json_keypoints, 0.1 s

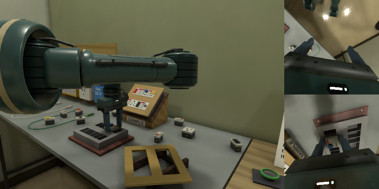R 358 -329 833, 1 -1 -100, -77 64 -1, 49. L 296 148 1028, 0 0 -100, 0 100 0, 110. Base. Camera -327 -431 1116, 97 -1 -22, -1 -100 0
{"right": {"points": [357.2, -328.8, 953.1, 384.4, -351.5, 833.4, 331.5, -307.2, 832.8]}, "left": {"points": [296.0, 148.4, 1148.5, 295.6, 213.5, 1028.5, 295.6, 83.5, 1028.4]}, "base": [0.0, 0.0, 0.000]}

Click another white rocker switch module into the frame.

{"right": {"points": [357.1, -328.8, 952.9, 387.1, -353.8, 833.3, 328.9, -305.0, 832.6]}, "left": {"points": [296.1, 148.3, 1148.3, 295.7, 213.4, 1028.4, 295.7, 83.4, 1028.3]}, "base": [0.0, 0.2, 0.000]}
